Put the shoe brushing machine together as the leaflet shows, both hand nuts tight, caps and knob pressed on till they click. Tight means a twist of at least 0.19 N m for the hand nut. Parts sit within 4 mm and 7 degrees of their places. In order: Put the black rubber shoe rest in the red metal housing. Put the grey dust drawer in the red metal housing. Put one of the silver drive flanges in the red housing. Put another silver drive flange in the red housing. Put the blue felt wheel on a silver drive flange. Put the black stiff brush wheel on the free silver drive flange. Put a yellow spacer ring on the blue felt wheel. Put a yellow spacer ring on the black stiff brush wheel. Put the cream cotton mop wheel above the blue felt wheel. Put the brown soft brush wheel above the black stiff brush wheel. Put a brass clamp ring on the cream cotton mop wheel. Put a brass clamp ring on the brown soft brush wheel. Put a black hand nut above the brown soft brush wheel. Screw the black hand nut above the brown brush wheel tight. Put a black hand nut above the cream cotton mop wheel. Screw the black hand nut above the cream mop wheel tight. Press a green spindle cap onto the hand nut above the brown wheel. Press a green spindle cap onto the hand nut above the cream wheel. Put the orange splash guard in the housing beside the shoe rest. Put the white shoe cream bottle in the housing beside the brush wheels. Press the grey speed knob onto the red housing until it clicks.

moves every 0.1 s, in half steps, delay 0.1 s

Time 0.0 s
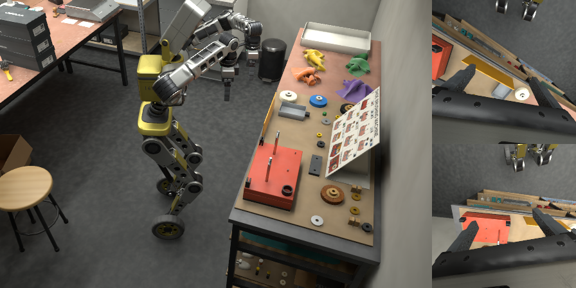C542 R519718569500600500495500600110e465688528 L548735635500600500495500600110e522700699

hold
R500496500 L500496500
R500482500e500482500 L500482500e500482500
R500466500e500466500 L500466500e500464500
R500454500e500456500 L500454500e500456500
R500448500e501454503 L500448500e499454497
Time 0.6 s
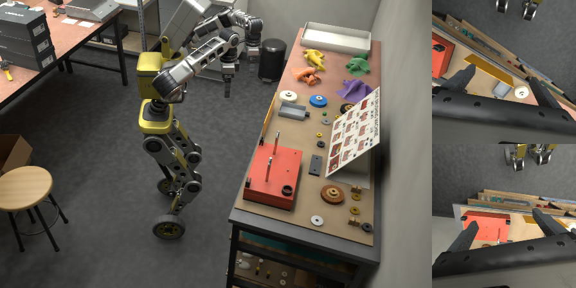C542 R519713569500600500496500600110e465685528 L548729635500600500495500600110e522696699

R500450500e501454503 L500450500e499454497
R500458500e500458500 L500458500e500458500
R500460500e500458500 L500460500e500458500
R500460500e500458500 L500460500e500458500
R500468500e499462497 L500468500e502462504
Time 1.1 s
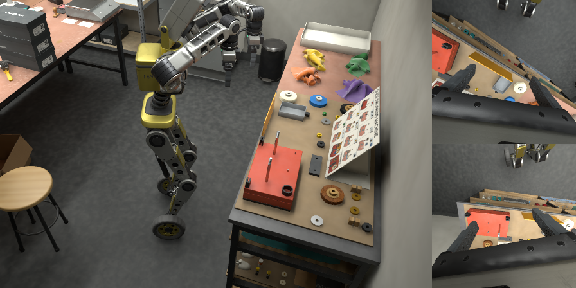C542 R519699569500600500496500600110e465670529 L548715635500600500495500600110e522681699

R500484500e501476496 L500484500e502476504
hold
hold
R500498500
hold
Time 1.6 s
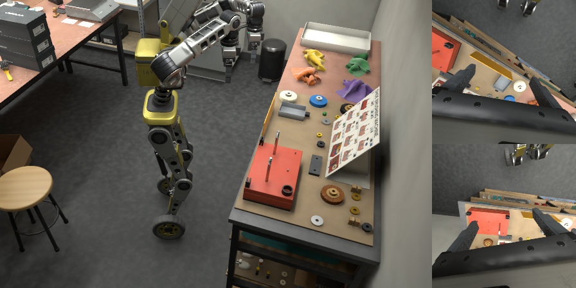C542 R519697569500600500496500600110e465667528 L548714635500600500495500600110e522678699

hold
hold
R501500496500504500500
R501500491501510498500
R502500487502514497500
R500502483501518496500
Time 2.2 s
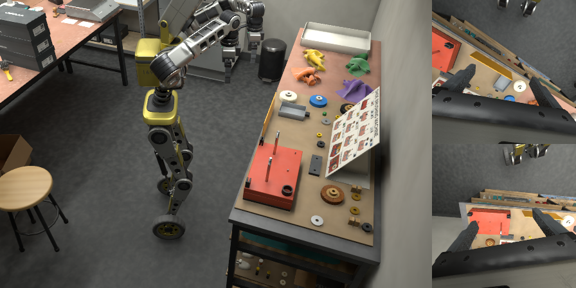C542 R519697567501600501502499600110e464668527 L548713635500600500495500600110e522678699

R500502478502524494500e480508494
R502502472505530493500e476510493
R503504468505536493500e476514489
R502506465506540492500e476520486
R502508462507544493500e473524486 L500500500
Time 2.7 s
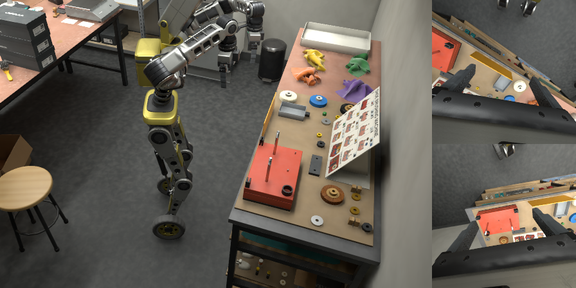C542 R519697560507600503528495596110e459671525 L548713635500600500495500600110e522678699

R501510460509546494500e473526486
R504512456510550492500e474530485
R504516456513552492500e474536482
R504522456515554493500e475538483
R505524457515556496500e480540484
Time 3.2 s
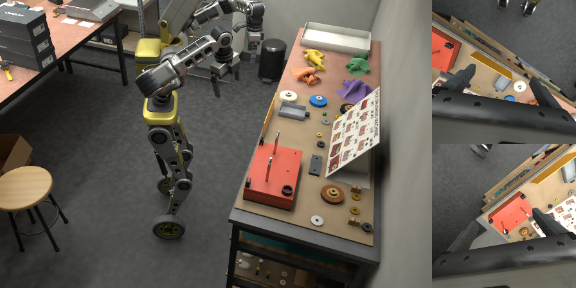C542 R520702548518598509571481568110e450681520 L548713635500600500495500600110e522678699

R507528459517558497500e483542483
R510532461519558496500e485546483
R514534466519558496500e490548483
R515536471520558499500e499550484
R519538476522556500500e503552485
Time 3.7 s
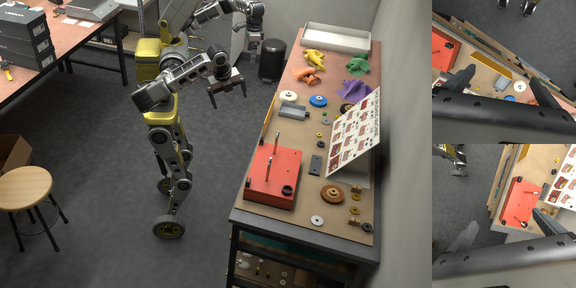C542 R523710538526595514593471522110e447691516 L548713635500600500495500600110e522678699

R524540483523556501500e509548487
R528540488522554503500e514546487
R531538494522552503500e520544489
R534536499521550505500e524544490
R538532505519548504500e530538492
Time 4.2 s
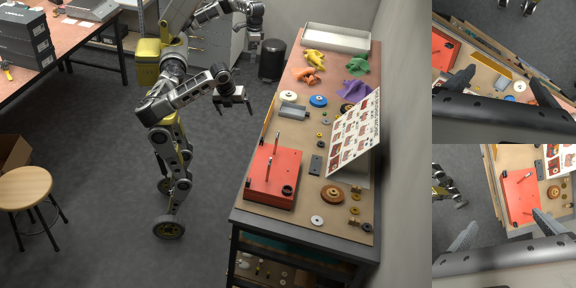C542 R531721535533592520589476462110e451707512 L548713635500600500495500600110e522678699

R539530510518548505500e532530493
R540526516517546504500e531522494
R542520520515544503500e535518495
R542516520513542502500e537514496
R542512520512542504500e537510499 Le500502500
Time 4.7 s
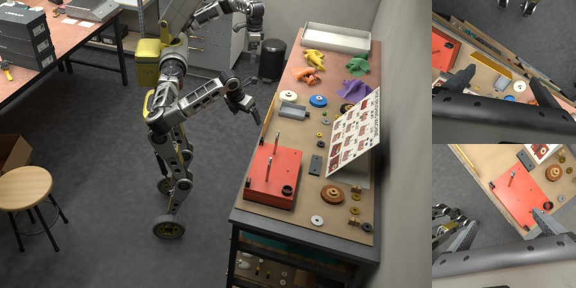C542 R541727538538591519568486428110e459713511 L548713635500600500495500600110e522678699

R540508520511540502500e534502499
R538504519508538498500e532496500
R534502518508538498500
R533496516507538497500
R531494514505536496500e528488505
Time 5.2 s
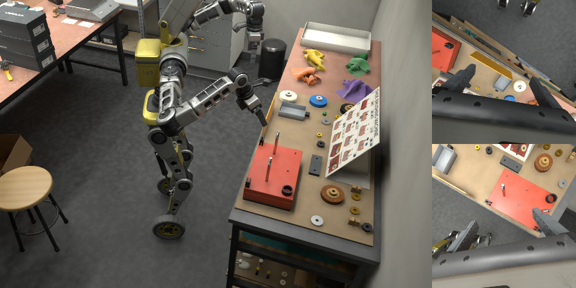C542 R553729544544589511534495406110e470713511 L548713635500600500495500600110e522678699

R528492512503532495500e525488505
R526492508503532495500e523492506
R523490506503530495500e514476505 Le498502499
R520488502503528492500e508470506
R520480499502532489500e504464505
